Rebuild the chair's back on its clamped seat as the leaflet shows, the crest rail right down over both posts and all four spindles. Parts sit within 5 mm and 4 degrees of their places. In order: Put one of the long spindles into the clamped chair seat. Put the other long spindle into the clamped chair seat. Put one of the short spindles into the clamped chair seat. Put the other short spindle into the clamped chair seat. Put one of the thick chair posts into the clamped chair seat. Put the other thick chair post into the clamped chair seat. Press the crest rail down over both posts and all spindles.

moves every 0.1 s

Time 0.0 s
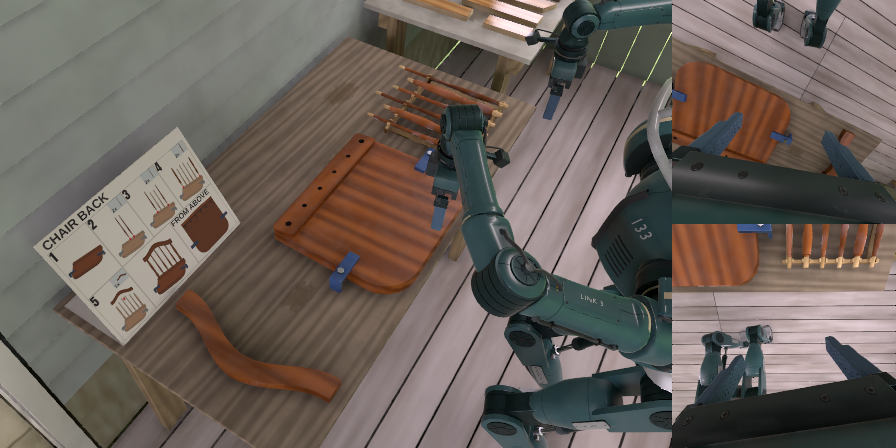C551 R629724531499600500534500594110e704664531 L555723447500600500467500406110e564680374

hold
B504499498
B514498492
B528496484
B541494476
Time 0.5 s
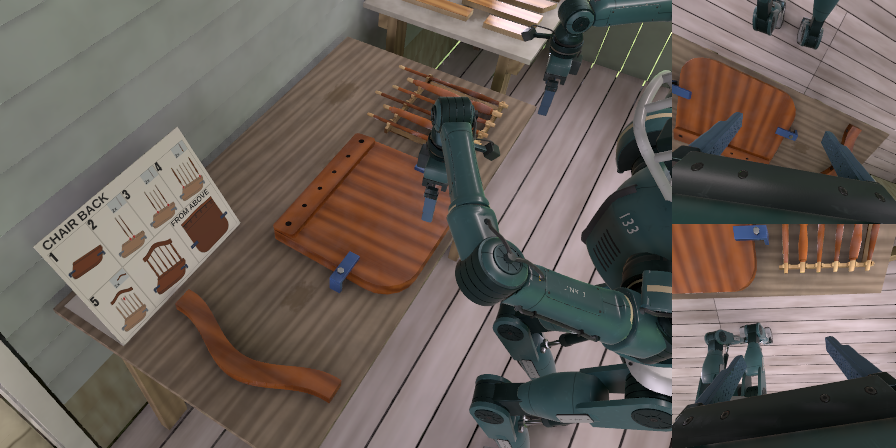C551 R626724535499600500537500593110e701664533 L549722454499600500464500407110e558680379

B551491470
B558490466
B562489464
B562489463
B558490465
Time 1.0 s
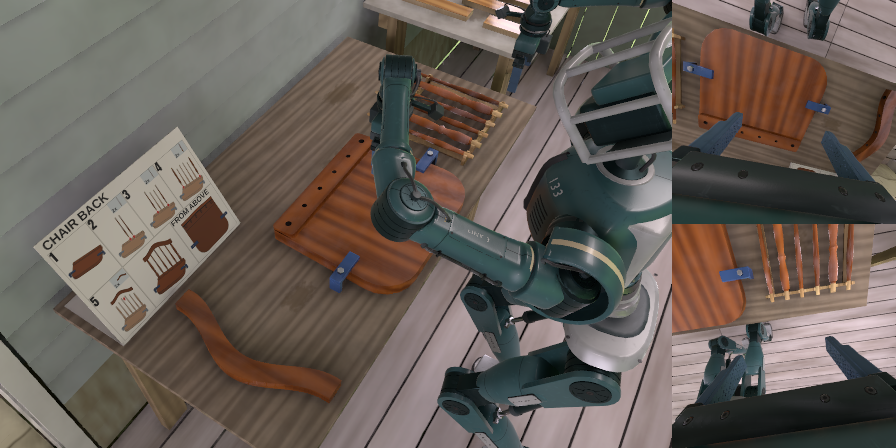C551 R614724557500600500548500588110e689664544 L527723486500600500452500412110e528680409

B550492470
B540493476
B528495483
B515498491
hold
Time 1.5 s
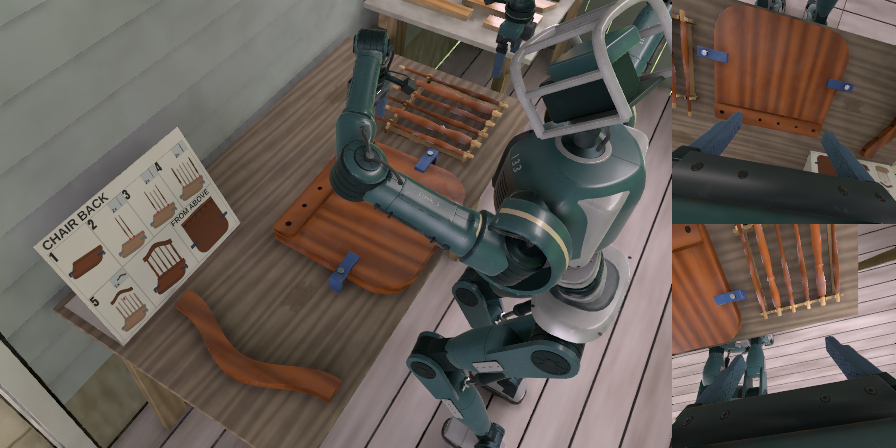C551 R609724568500600500554500584110e682664552 L518723504500600500446500416110e511680430

hold
hold
hold
hold
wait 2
R500500501
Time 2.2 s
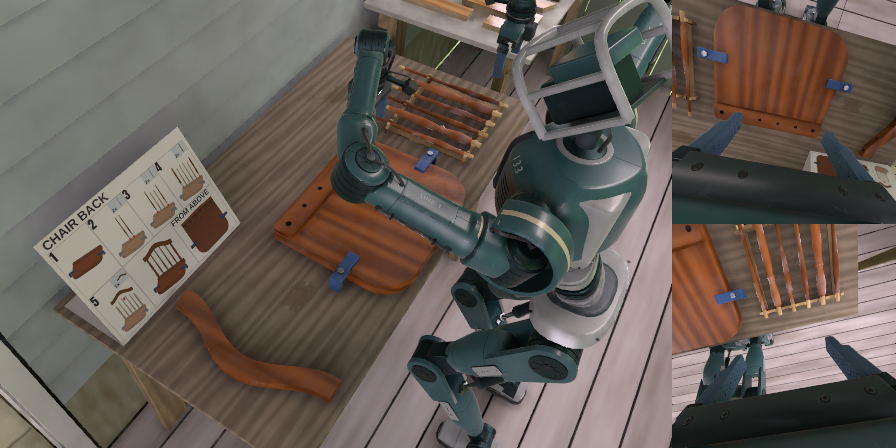C551 R609724567500600500554500584110e682664551 L518723503500600500446500416110e511680430

R501502505500501501500
R502505511499503503500e505511505
R502508518499504504500e508520510
R503513524499505505500e509527513
R503519528498506506500e509533514
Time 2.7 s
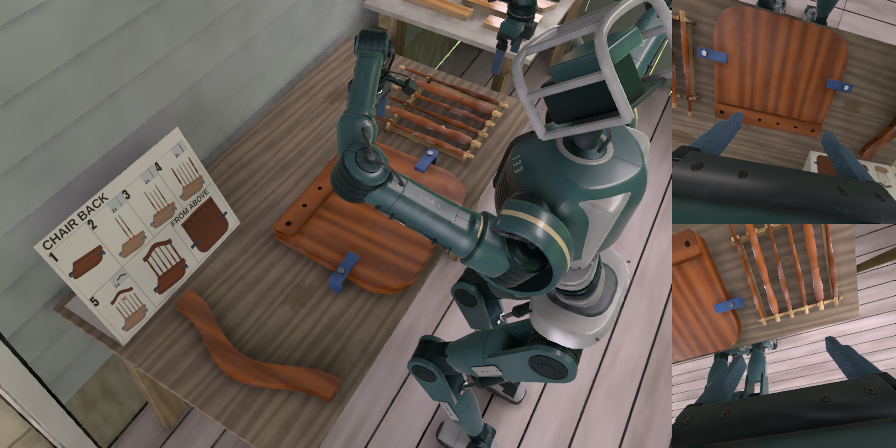C551 R610727575494600499558504581110e685672555 L518723503500600500446500416110e511680430

R502526531498506506500e506539517
R499533532498506505500e503544519
R495540530497505503500e497547521
R491546526497504502500e491549521
R485551522498502500500e485550521
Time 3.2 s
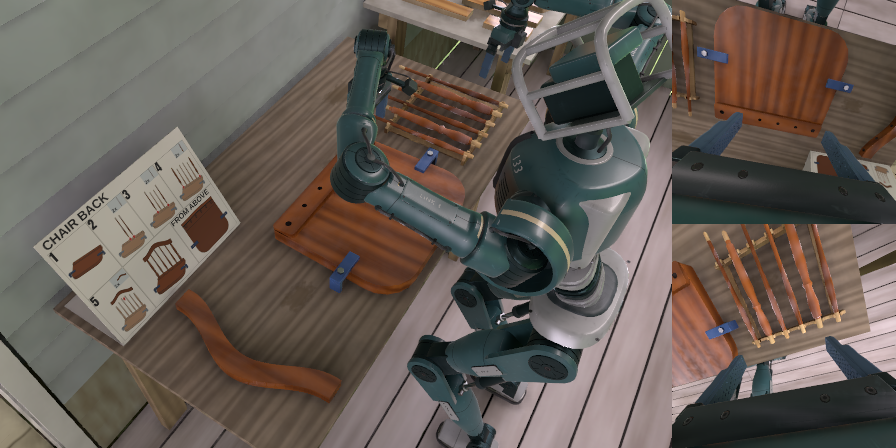C551 R609746591486599494565514575110e686695565 L518723503500600500446500416110e511680430

R479552517499499499500e477546521
R474551512500497497500e471544520
R471547507501496496500e468539516
R468541503503494495500e464530514
R469534501504493495500e465524511
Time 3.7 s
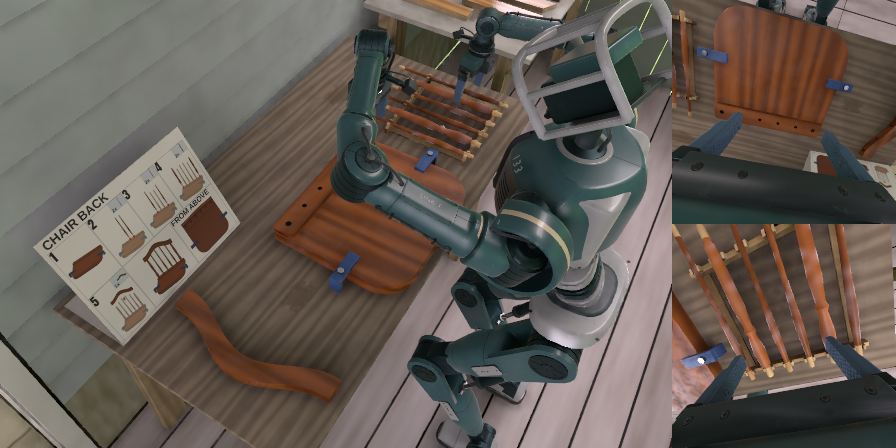C551 R595771596492599493562511578110e670717575 L518723503500600500446500416110e511680430

R471527500505494496500e466517509
R476521499504494496500e472512506
R480514499504495497500e478508504
R486509499503497498500e486505502
R493505500502498499500
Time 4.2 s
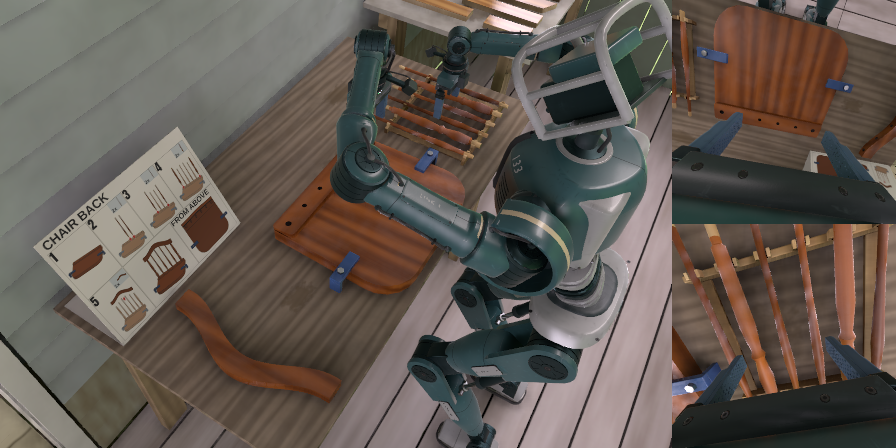C551 R583782596499600500554501584110e656724578 L518723503500600500446500416110e511680430

hold
R500500500
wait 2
R500501500500500500460
R500502500500500500460
R500504500500500500460
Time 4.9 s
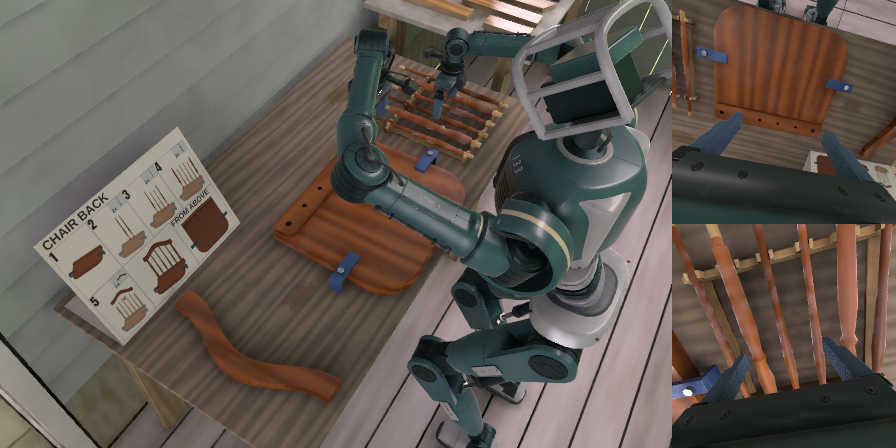C551 R582782596499600500553500585097e655724578 L518723503500600500446500416110e511680430

R501505500500500500460
R501506500500500500460
R501506501500501500461
R500506501
R500505500
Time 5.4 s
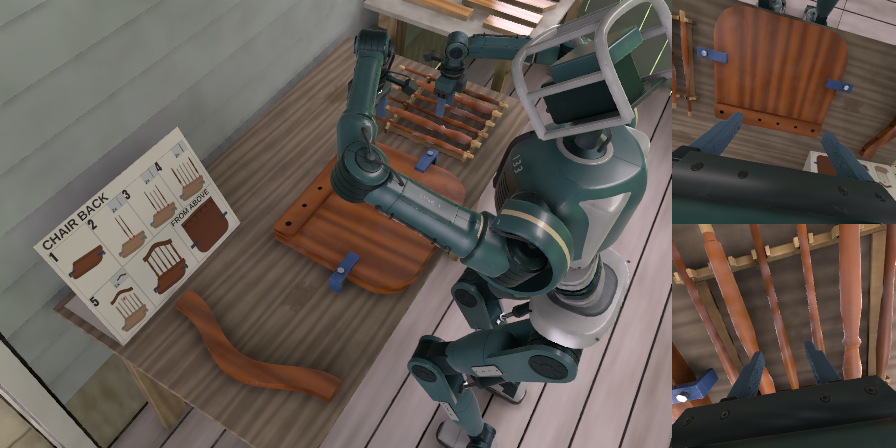C551 R583785597499600500554500584052e655725578 L518723503500600500446500416110e511680430

R500505500
R501507500
R501514500
R500520500
R500521500
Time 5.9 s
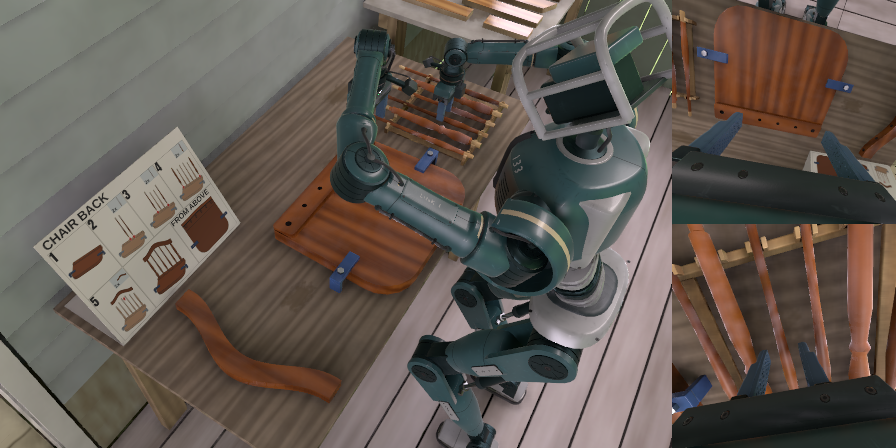C551 R583791597499600500554500584040e655727577 L518723503500600500446500416110e511680430

R500519500
R500511500
hold
R500500500
R500500500500500500460
hold
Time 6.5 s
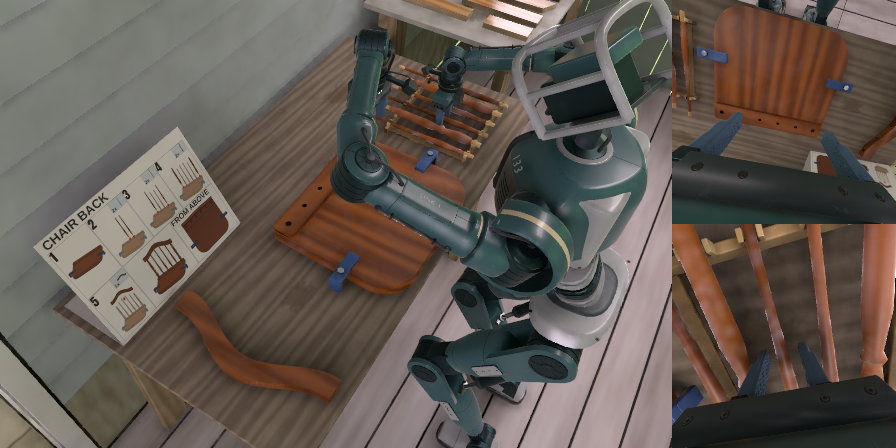C551 R583797597499600500554500584039e654728577 L518723503500600500446500416110e511680430

hold
hold
hold
hold
hold
hold
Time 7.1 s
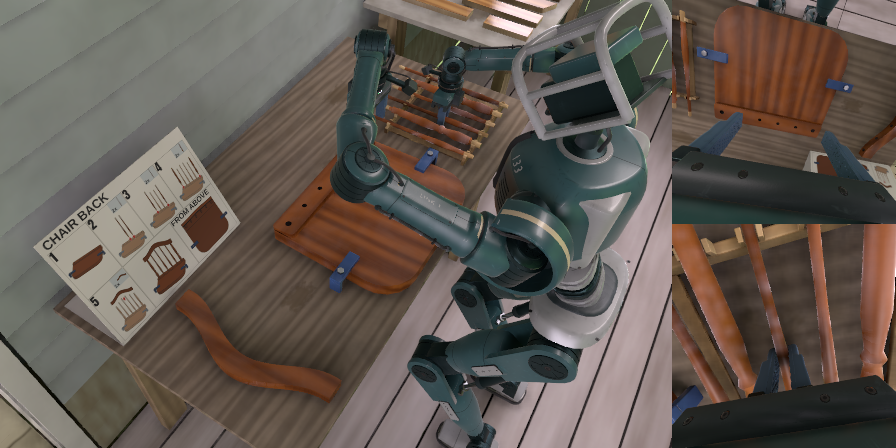C551 R583797597499600500554500584015e654728577 L518723503500600500446500416110e511680430

R500493500 L499501498500498498500
R500483500 L498501495500496496500
R499469499500500501500 L497502490500492493500
R496459497501500502500 L496503486500488490500
R490459491503499506500 L495504484500487488500
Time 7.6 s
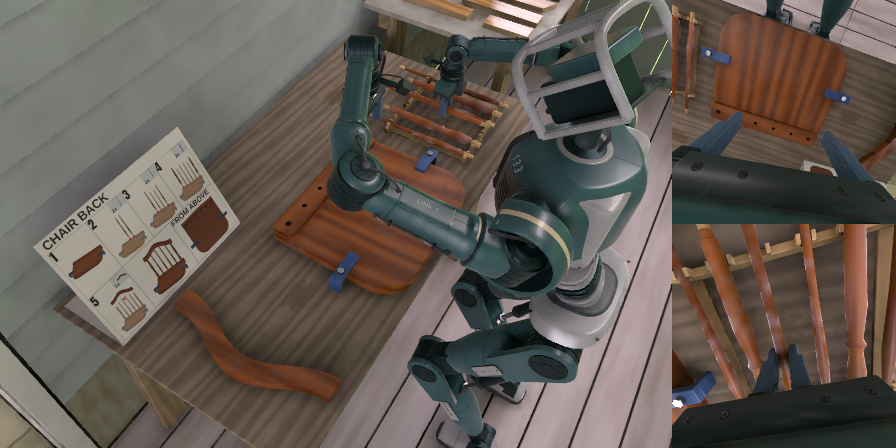C551 R582785596498600501554501584015e656725577 L517724499509600501456505410110e509683425

R482466483505499510500 L495504484501486487500
R476474477507499514500 L495504484501486486500
R471478473508498517500 L494503484500486486500
R470480472508498518500 L494503484500486487500
R470480471508498518500 L494503484500485487500
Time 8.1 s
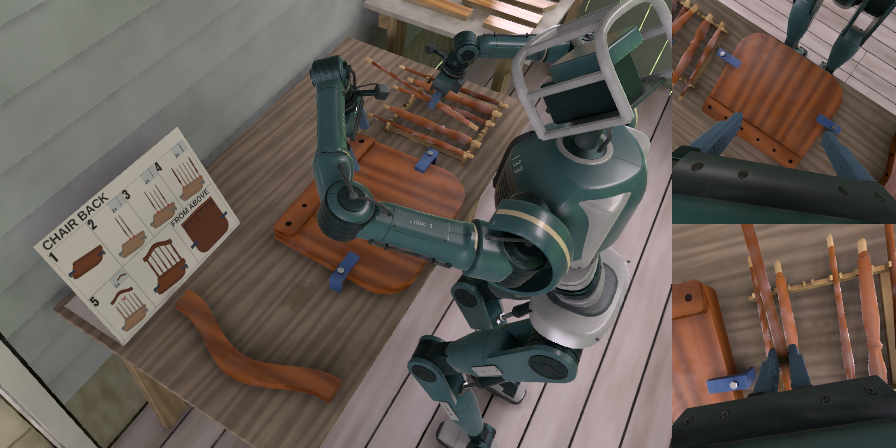C551 R569770584472595513551503586015e659722577 L514725491532594508483514402110e504689414

R470480470508498518500e499498501 L494503484500485486500
R469479470508498518500e494502501 L494503485500486486500
R470478471508498518500e491506501 L494503485500486487500
R471479471509498518500 L494503485500486487500
R471478471509498518500 L493503485501486487500
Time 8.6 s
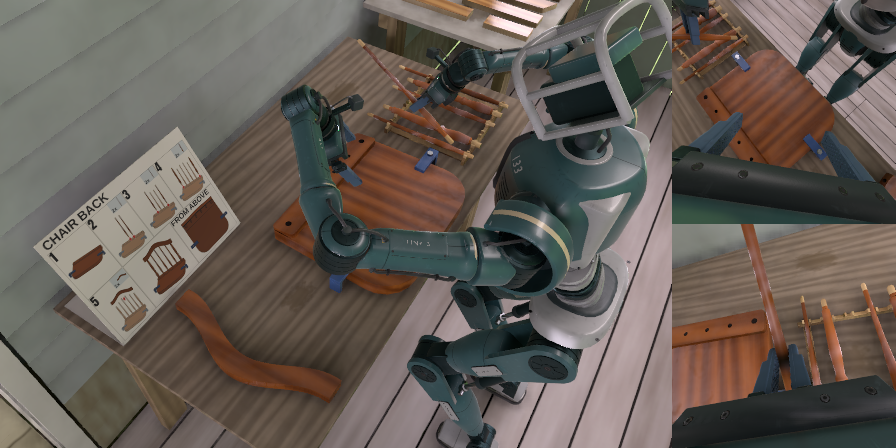C551 R554759568443578526547505588015e656724578 L511727482551584519513514402110e503696402

R470478470508497518500 L492502485501485487500
R468479469508498517500 L492502485500485487500e502508476
R466482468508498516500 L493502485500486486500e503507477
R462486467507498515500 L493503485500486486500
R458489465507499515500 L492503485500486487500
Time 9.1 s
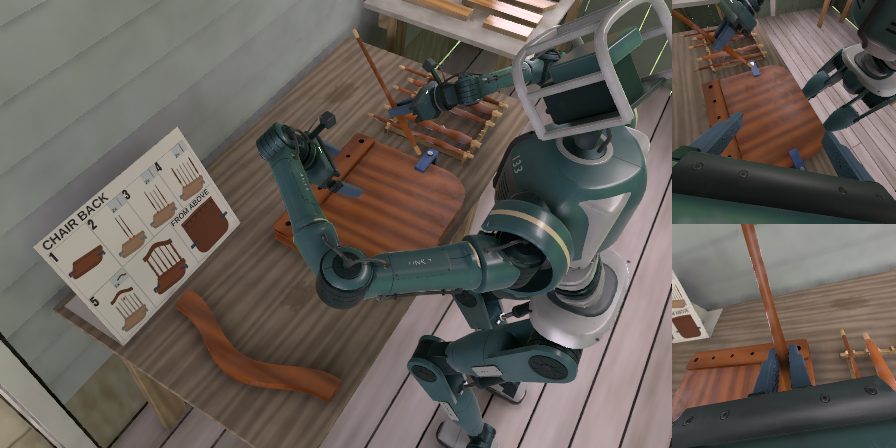C551 R536749552422553533541505591015e639735576 L507728474563569535542508410110e504702388

R456490464507499514500 L492502485500486487500
R456490463507499513500e449521479 L491502486501486487500
R456490464506498513500e452516477 L490503486501485487500
R456490464506498513500e455515474 L489504486500485487500
R456491464506498513500e458514471 L488506487500486486500
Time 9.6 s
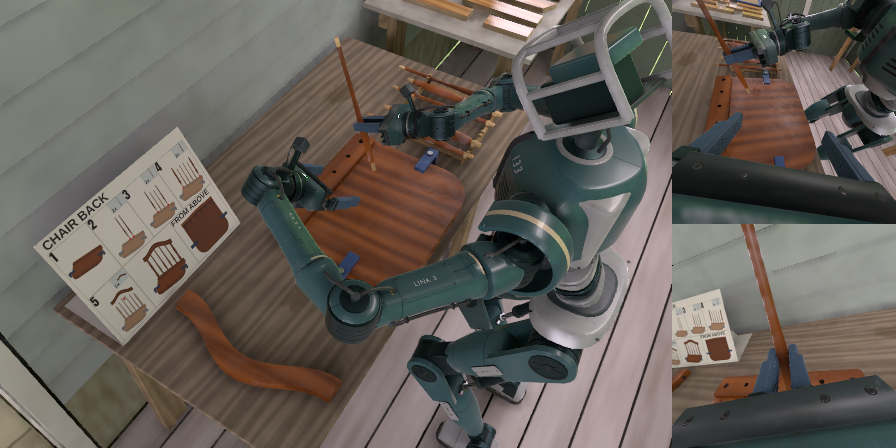C551 R512744532411528536538504592015e612747564 L502730467566553554565495424110e508707376

R457492466507499513500e461510470 L487507489501486486500
R459498475505499510500e469506474 L486508488500486487500
R462504486504499507500e477504479 L485508488500486487500
R466511498502499504500e485502485 L485508488500485487500
R470516506e490501490 L485508488501485487500
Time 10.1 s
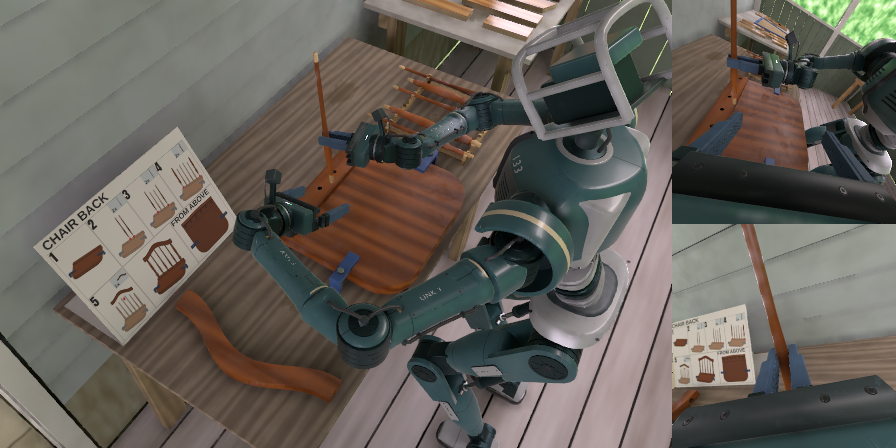C551 R491744521407510536536503593015e597750551 L495734460560537571580477444110e512711367

R479514508e494500494 L485507488501486487500
R487510507e496500497 L485508488500486487500
R494505505 L485508488500486487500
L484508488500485486500
L484508488501485486500
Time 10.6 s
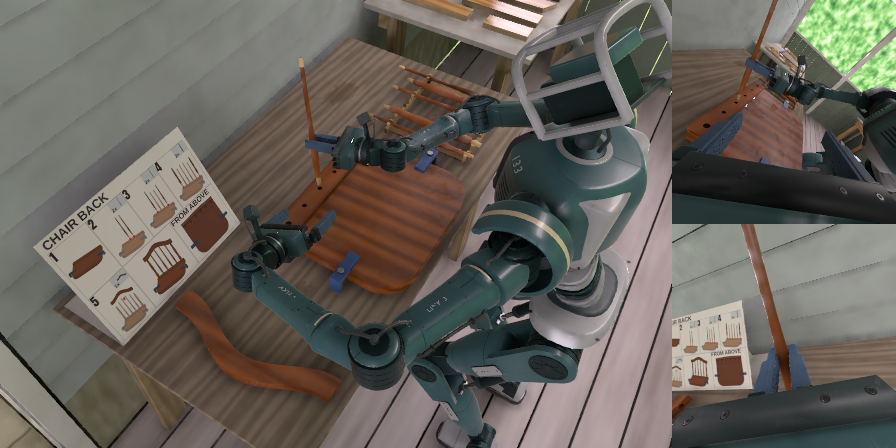C551 R484748524407510536536503593015e595750549 L486738454547522586584457466110e517713360

L484509487501486487500
L484509487500486487500
L483509487500485487500
R500500500 L484509487500485487500
L484509486500486487500
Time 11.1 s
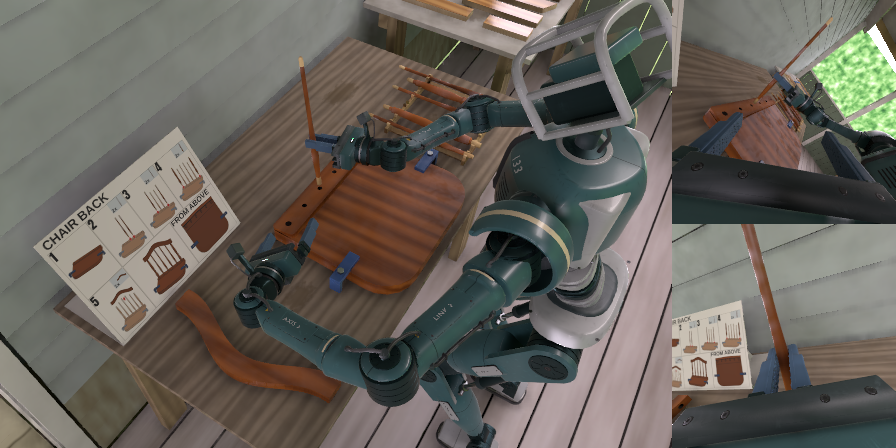C551 R484748524407511536536503593015e595750549 L478743447526513596577438487110e522714354

L484509487500486487500
L483509487501486487500
L484509487501486487500
L485508487500487488500
L489507491500490491500
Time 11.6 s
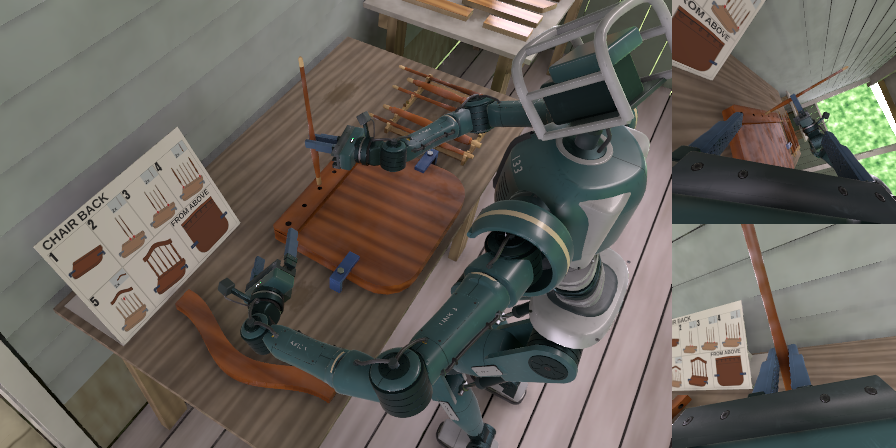C551 R484748524407511536536503593015e595750549 L469747440504508600561421504110e526714350

L493504494500494495500
L497502498500497498500
hold
hold
hold
R500501500
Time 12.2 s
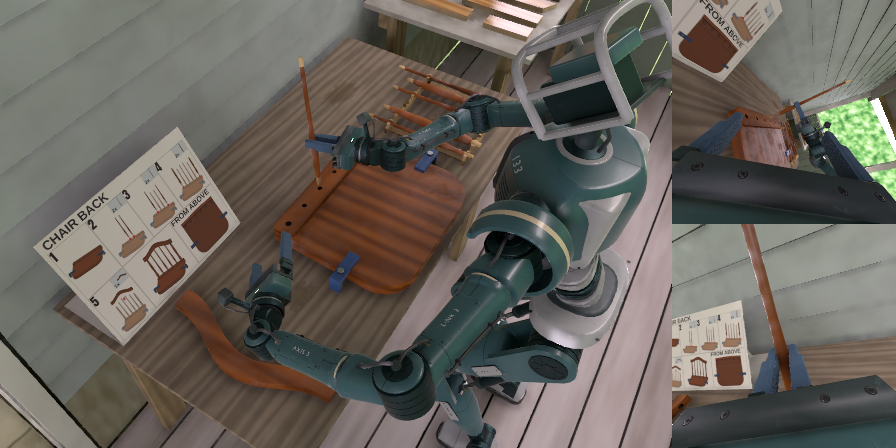C551 R484748524407511536536503593015e595750549 L467748439498508600557418508110e527714349

R500503500
R500505501
R500506501
R500506501
R500505500
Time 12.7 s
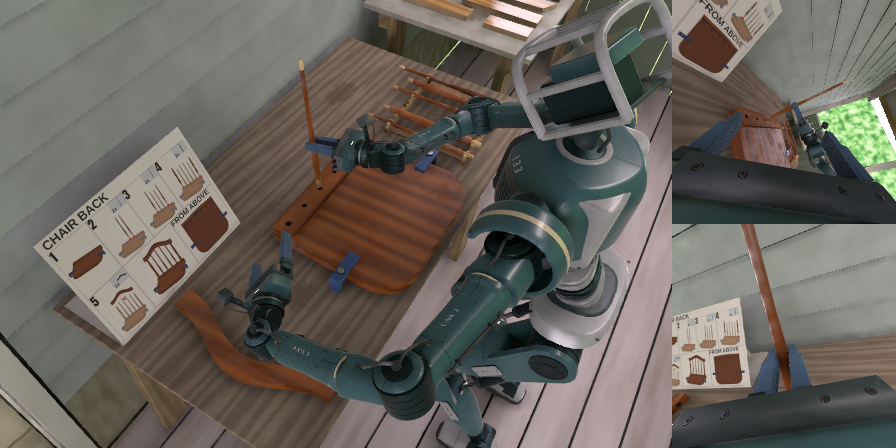C551 R484751524407511536536503593015e595751549 L467748439498508600557418508110e527714349

R500505499
R501506499
R501506500
R501505500
R501505500
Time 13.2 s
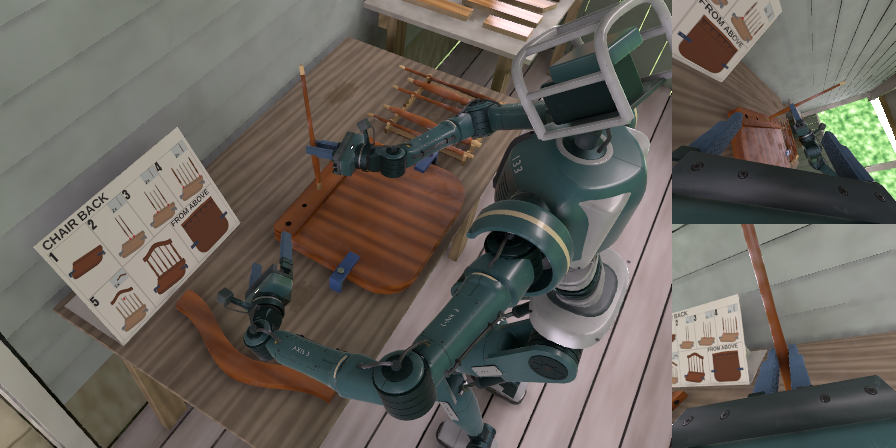C551 R485754524407511536536503593015e596753548 L467748439498508600557418508110e527714349

R500506499
R500506500
R501505499
R501505500
R501505500
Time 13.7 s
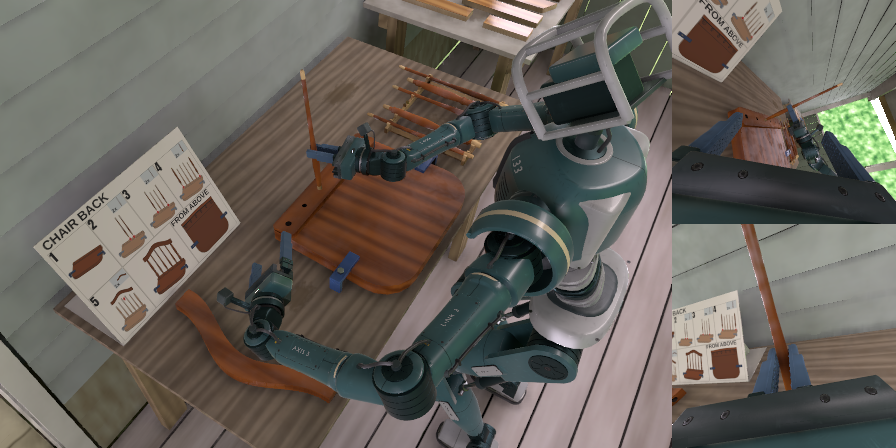C551 R485757524407511536536503593015e597754548 L467748439498508600557418508110e527714349

R500506500
R500506499
R501506499e500499500
R501505500
R500504500
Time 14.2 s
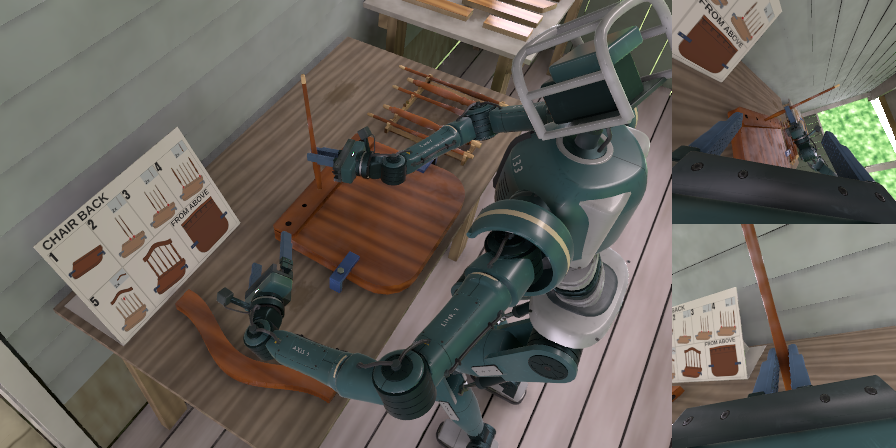C551 R485759524407510536536503593015e597754547 L467748439498508600557418508110e527714349

hold
hold
R500500500500500500500
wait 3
R500500500500500500512
hold
hold
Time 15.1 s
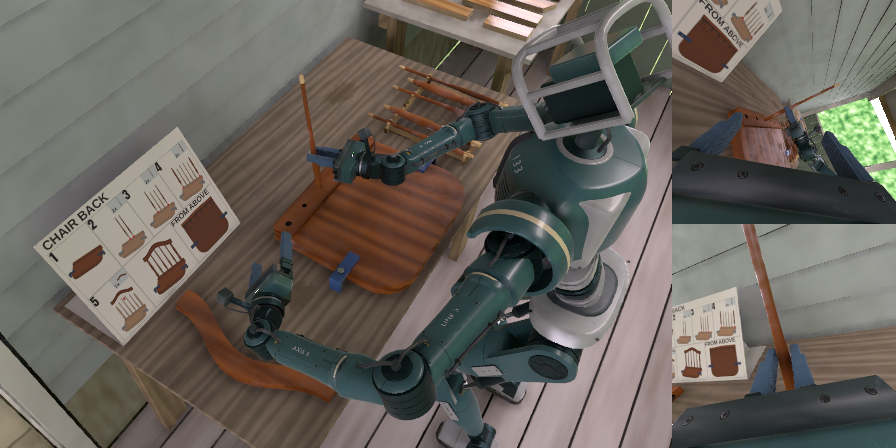C551 R485759524407510536536503593024e597754547 L467748439498508600557418508110e527714349

hold
R500500500500500500514
R505499498
R512498496
R524494494499500499500
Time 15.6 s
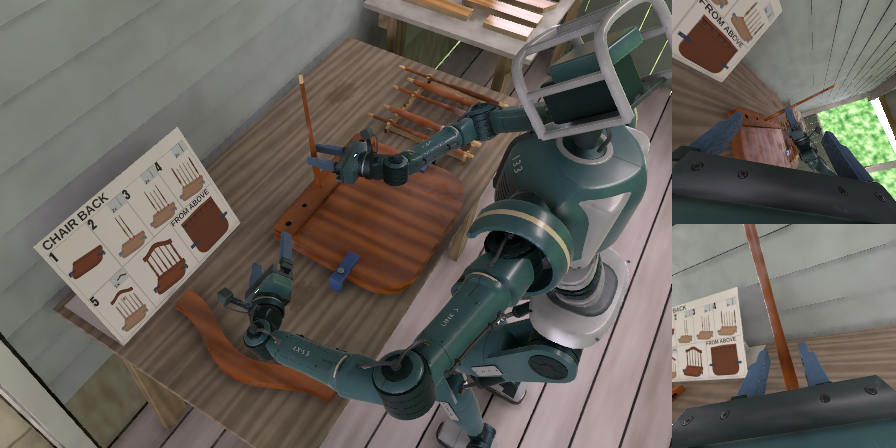C551 R487759523407510536536503593041e598755548 L467748439498508600557418508110e527714349

R534490493499500498500e516501513
R540491503498501496500e522498519
R541496516497501492500e528495524
R541502528495501489500e533491528
R540505535494502488500e537486531
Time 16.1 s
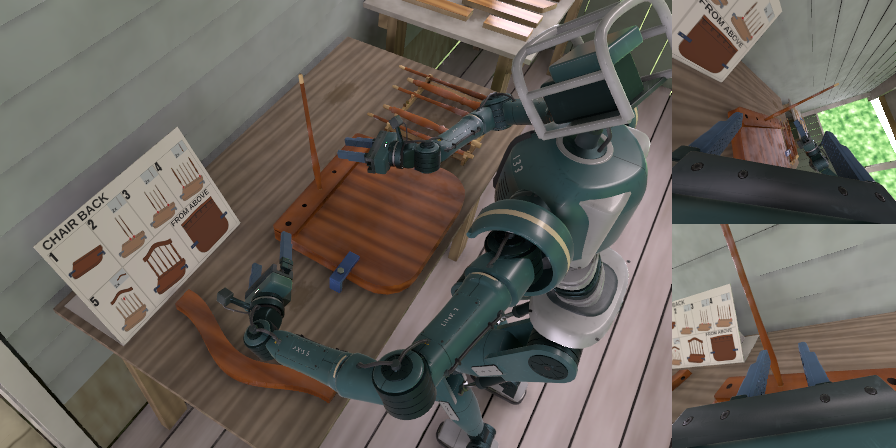C551 R508756527409522536537504593041e611754559 L467748439498508600557418508110e527714349

R540506539493502487500e539481530
R540506539493501486500e542477528
R540507539493501486500e543474525
R540507539494502486500e544472522
R541507539494502486500e545470518
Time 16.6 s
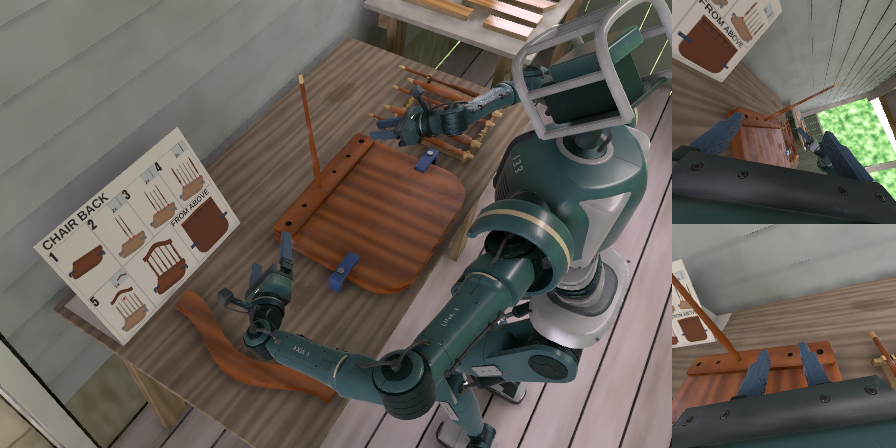C551 R529760547419548534541505591041e634741573 L467748439498508600557418508110e527714349

R541506539493502486500e546468514
R541505539493501486500e546466510
R541506538494501486500
R540507538494502486500
R539509539493502486500
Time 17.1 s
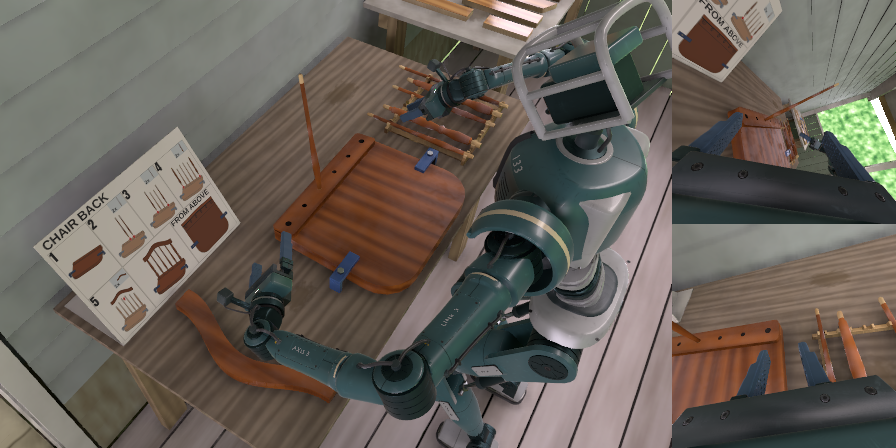C551 R551763567435570529545505589041e658725577 L467748439498508600557418508110e527714349

R537511541493502486500
R535512542493501486500
R534514541493501486500
R535514541493502486500
R535514542494502486500
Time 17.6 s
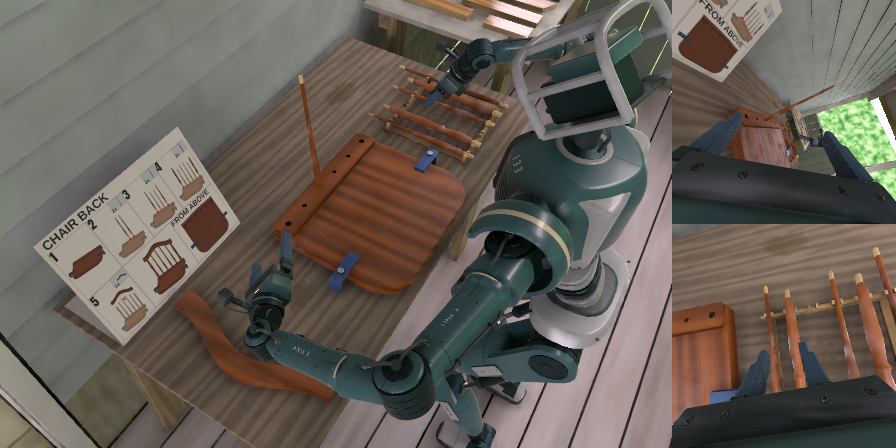C551 R570769589455587520549505587041e670716575 L467748439498508600557418508110e527714349

R535514542494501486500
R535514542493501486500
R535513542493502486500
R534513541494502486500
R534513541494501486500
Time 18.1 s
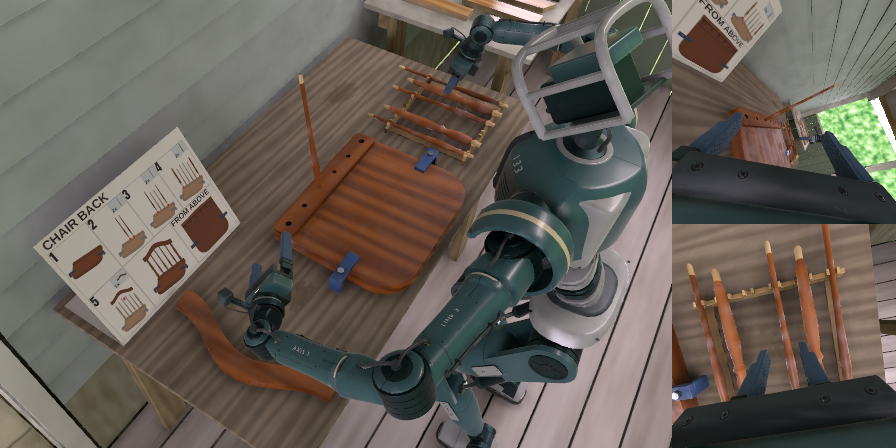C551 R589776612479597509552503585041e668717575 L467748439498508600557418508110e527714349

R533512540494501486500
R531511537495501487500e480505505
R524508528496501490500
R516505519498501494500
R508503510499501496500
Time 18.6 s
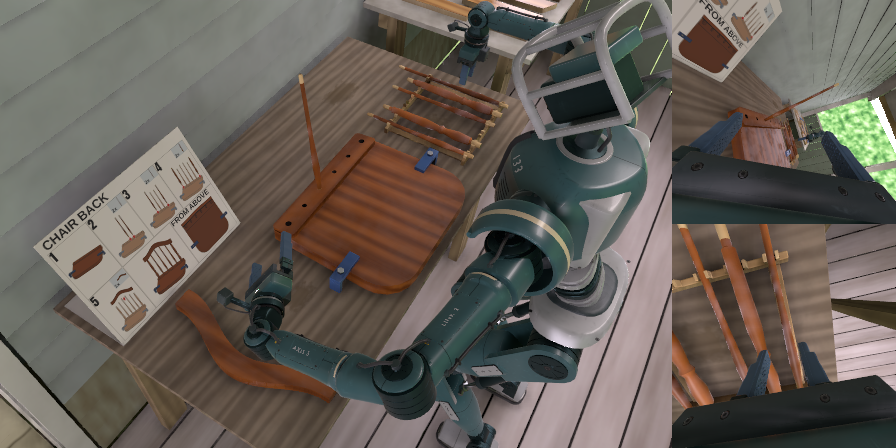C551 R603781628497600500554502584041e659720578 L467748439498508600557418508110e527714349

hold
hold
R499500500501500500500
R500501500
R500507500
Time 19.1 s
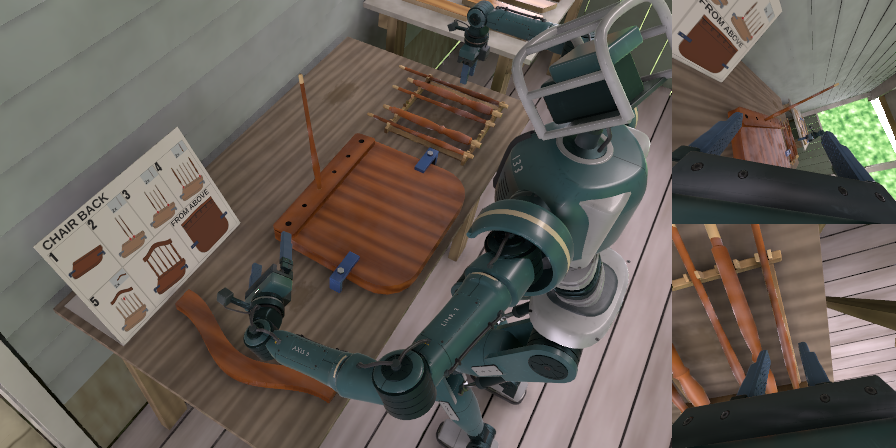C551 R604782629499600500554500584041e658720578 L467748439498508600557418508110e527714349

R500515501501499501500
R500525501
R500531500
R500529500
R500520500
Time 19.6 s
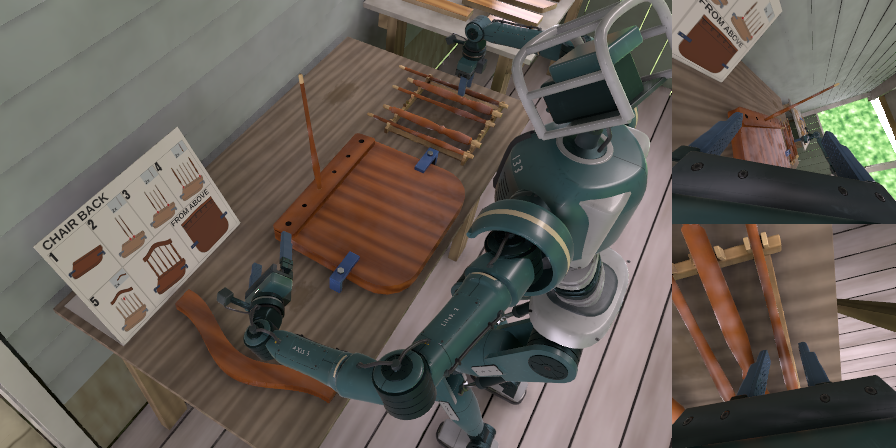C551 R604794630499600501553500585041e657724577 L467748439498508600557418508110e527714349

R500510500
hold
hold
R500500500500500500460
hold
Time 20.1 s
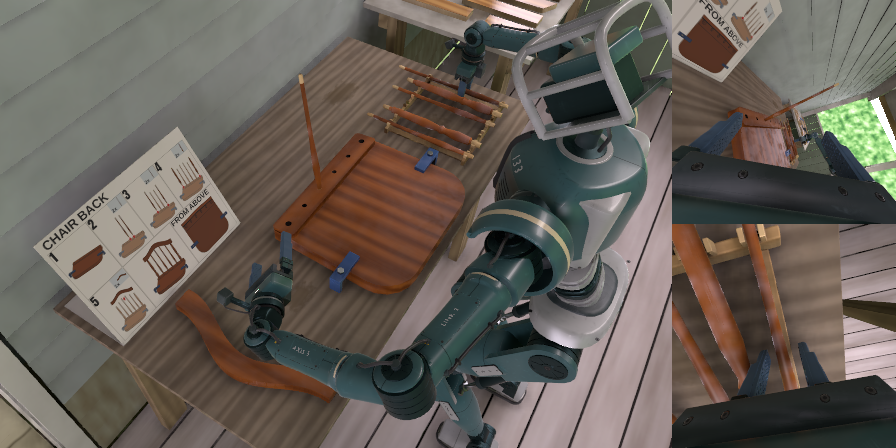C551 R604797630498600501553500585035e656725577 L467748439498508600557418508110e527714349

hold
hold
hold
hold
hold
hold
